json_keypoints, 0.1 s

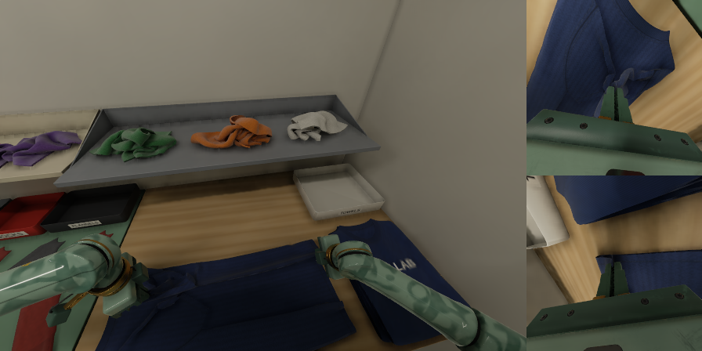R 422 -193 50, 51 10 -86, -84 -17 -52, 3. L 280 308 120, 5 0 -100, 83 55 4, 3. Base. Head 0 40. Camera 133 0 640, 76 0 -64, 0 -100 0
{"right": {"points": [361.5, -203.9, 152.8, 432.1, -190.6, 56.0, 412.7, -194.4, 44.1]}, "left": {"points": [273.7, 307.0, 240.2, 289.4, 314.0, 120.9, 270.1, 301.2, 119.9]}, "base": [0.0, 0.0, 0.000], "head": [-0.001, 0.699]}

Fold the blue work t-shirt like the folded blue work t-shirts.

{"right": {"points": [347.9, -205.9, 143.3, 423.7, -191.4, 50.6, 402.6, -195.6, 36.2]}, "left": {"points": [251.1, 302.4, 218.9, 267.2, 309.2, 99.5, 244.9, 296.1, 98.6]}, "base": [0.1, -0.1, 0.000]}
